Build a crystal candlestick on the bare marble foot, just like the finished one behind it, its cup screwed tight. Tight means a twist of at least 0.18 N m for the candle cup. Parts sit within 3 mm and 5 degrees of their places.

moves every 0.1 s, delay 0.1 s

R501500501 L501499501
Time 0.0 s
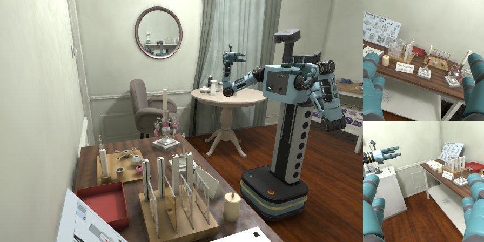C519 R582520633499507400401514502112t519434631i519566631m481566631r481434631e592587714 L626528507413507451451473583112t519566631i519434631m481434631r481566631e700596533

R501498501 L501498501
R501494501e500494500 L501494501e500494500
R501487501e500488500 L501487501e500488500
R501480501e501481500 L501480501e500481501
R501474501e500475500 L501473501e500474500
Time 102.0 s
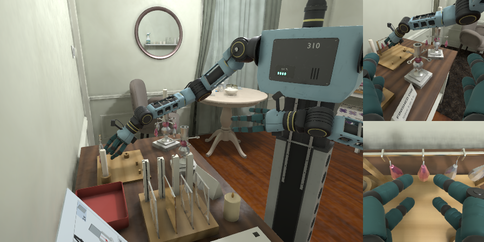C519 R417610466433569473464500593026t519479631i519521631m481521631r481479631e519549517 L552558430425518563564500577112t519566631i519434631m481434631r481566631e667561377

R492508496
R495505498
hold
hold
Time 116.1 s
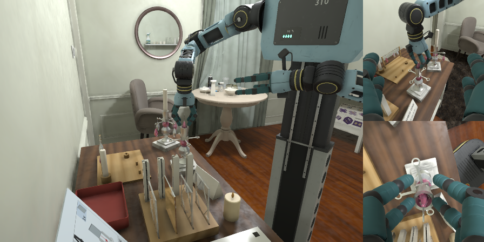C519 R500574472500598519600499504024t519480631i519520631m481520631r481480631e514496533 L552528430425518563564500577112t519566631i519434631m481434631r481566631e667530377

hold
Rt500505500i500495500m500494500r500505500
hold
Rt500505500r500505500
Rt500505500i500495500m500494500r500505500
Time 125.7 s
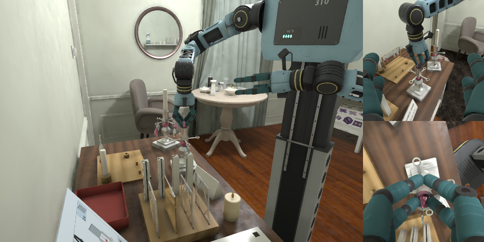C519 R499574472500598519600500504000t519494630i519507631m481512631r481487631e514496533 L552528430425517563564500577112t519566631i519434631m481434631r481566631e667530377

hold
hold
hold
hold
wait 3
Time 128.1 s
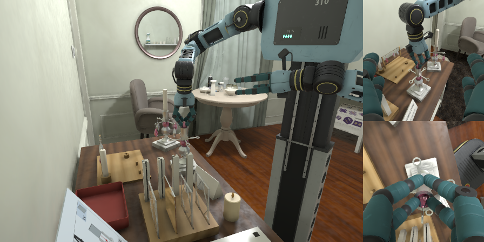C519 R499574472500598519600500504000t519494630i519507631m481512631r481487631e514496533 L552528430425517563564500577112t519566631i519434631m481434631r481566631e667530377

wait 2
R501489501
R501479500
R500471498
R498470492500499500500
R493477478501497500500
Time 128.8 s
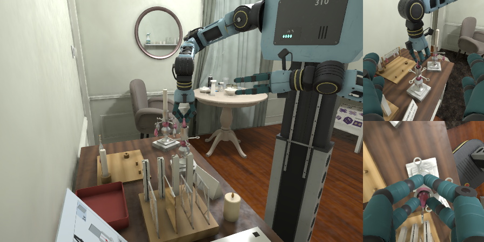C519 R499569472499598518600500504000t519494630i519507631m481512631r481487631e513492533 L552528430425517563564500577112t519566631i519434631m481434631r481566631e667530377

R489488462502494501500
R493505447502491501500
R501520439503489502500
R514536442503488502500
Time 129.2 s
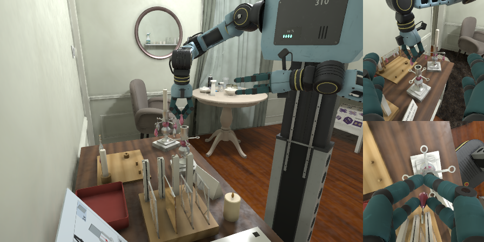C519 R496564462498598520600500509000t519494630i519507631m481512631r481487631e512503526 L552527431425518563564500577112t519566631i519434631m481434631r481566631e667530377

R525547451503488503500
R531554463502489503500
R531556473501491502500
R524553482500494502500
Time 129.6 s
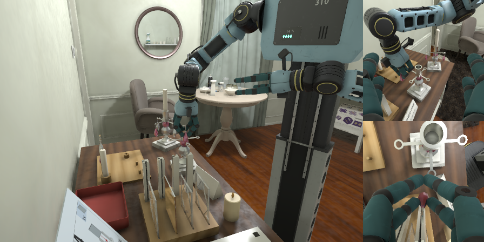C519 R502578446494597523598501522000t519494630i519507631m481512631r481487631e515518509 L552528430425517563564500577112t519566631i519434631m481434631r481566631e667530377

R515548491499496501500
R506540500
R501531508
R497519517
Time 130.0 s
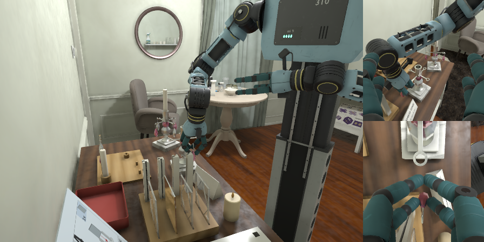C519 R507594441492597524596502527000t519494630i519507631m481512631r481487631e519524503 L552528430425517563564500577112t519566631i519434631m481434631r481566631e667530377

R496509523
R494500525
R495495524
R496494516
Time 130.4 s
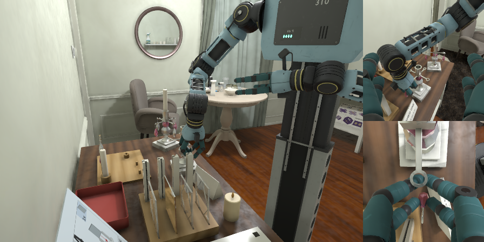C519 R506598448491597523596502527000t519494631i519507631m481512631r481487631e519522509 L552527430425517563564500576112t519566631i519434631m481434631r481566631e667530377

Rt500504499i500495498m500493498r500507498
hold
Rt500502499i500497498m500495498r500505498
Rt500502499
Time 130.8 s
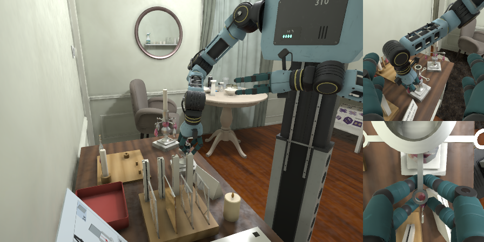C519 R505597451491597522596502527000t519494631i519507631m481512631r481487631e518521511 L552528430425517563564500577112t519566631i519434631m481434631r481566631e667530377

hold
R500498502501501500500
R498497506501503499500r500506498
R497497508r500505498
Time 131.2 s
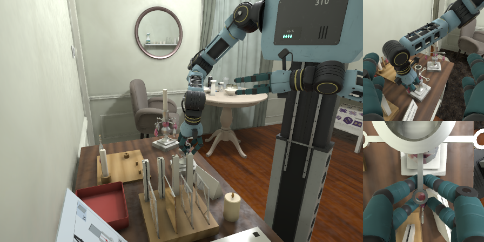C519 R504597452492597523596502527000t519494631i519507630m481512631r481487631e518521511 L552528430425517563564500577112t519566631i519434631m481434631r481566631e667530377

R497498510i500497499
R498499508
R499501505500501500500
R500504502
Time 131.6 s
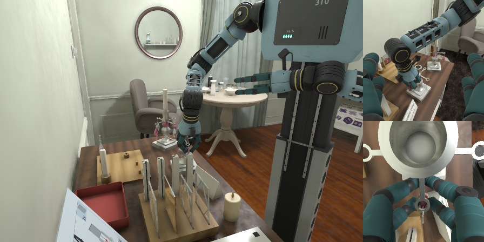C519 R503597455493597524597501525000t519494631i519507630m481512631r481487631e518519513 L552528430425517563564500577112t519566631i519434631m481434631r481566631e667530377

R501506501
R501506500
hold
hold
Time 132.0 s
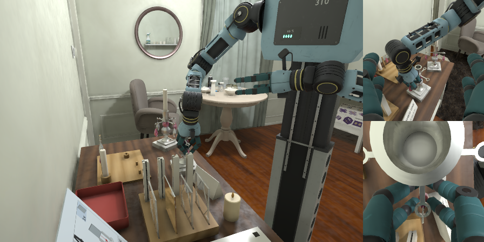C519 R503599455493597524597501524000t519494631i519507630m481512631r481487631e518520513 L552528430425517563564500577112t519566631i519434631m481434631r481566631e667530377

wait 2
R501500502
R501501502
R501502502
R501503501
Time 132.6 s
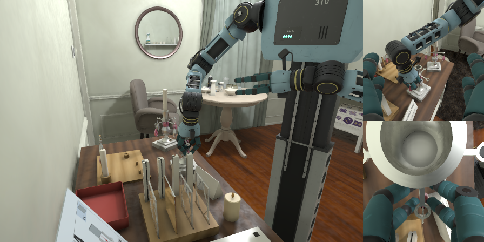C519 R503599455493597524597501524000t519494631i519507630m481512631r481487631e518520513 L552528430425517563564500577112t519566631i519434631m481434631r481566631e667530377

R501503501t500497500i500501500m500499499r500502499
Rt500489501i500509501m500506500r500495500
R501502501t500484500i500515500m500510500r500491500
Rt500486500i500514500m500510500r500490500
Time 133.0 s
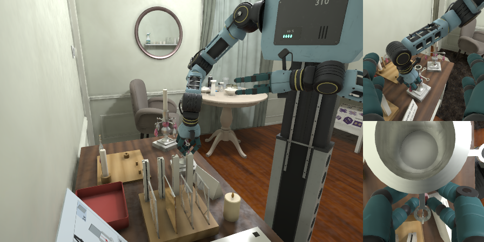C519 R503600455493597524597501524002t519491631i519509631m481514631r481486631e518520513 L552528430425517563564500577112t519566631i519434631m481434631r481566631e667530377

Ri500510500
Rr500497500
Rm500501500
hold
